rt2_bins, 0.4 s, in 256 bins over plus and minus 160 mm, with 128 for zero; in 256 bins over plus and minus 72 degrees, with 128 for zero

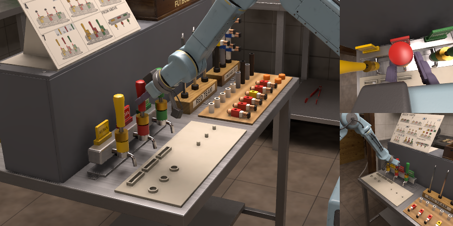R 746 7 167, 77 -1 -64, -1 -100 1, 35. Base. Camera 8 1260 741, 42 -82 -39, -89 -44 -4

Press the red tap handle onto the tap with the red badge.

0 86 129 159 128 128 128 130 128 128 128
